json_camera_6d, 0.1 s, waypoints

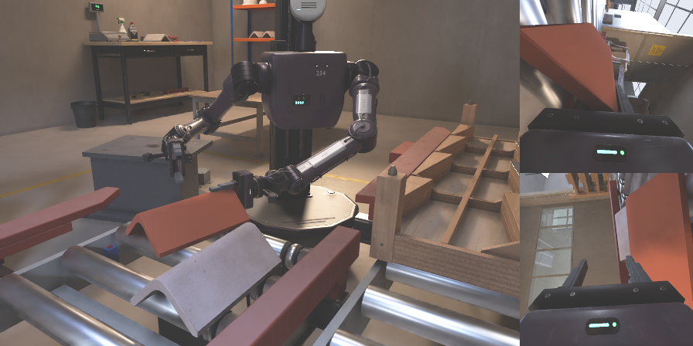R -232 -18 1171, 26 31 -91, -1 95 32, 72. L -131 66 1177, -84 16 -52, 1 -95 -31, 31. Camera 919, 0 -95 -31
{"right": {"position": [-0.232, -0.018, 1.171], "rotation": [-0.966, 0.074, -0.247, -0.010, 0.947, 0.321], "gripper": 0.072}, "left": {"position": [-0.131, 0.066, 1.177], "rotation": [0.547, 0.267, -0.793, 0.009, -0.949, -0.314], "gripper": 0.031}}

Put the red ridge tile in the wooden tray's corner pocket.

{"right": {"position": [-0.231, -0.018, 1.171], "rotation": [-0.968, 0.070, -0.243, -0.011, 0.947, 0.320], "gripper": 0.072}, "left": {"position": [-0.125, 0.059, 1.167], "rotation": [0.542, 0.367, -0.756, 0.085, -0.919, -0.385], "gripper": 0.000}}
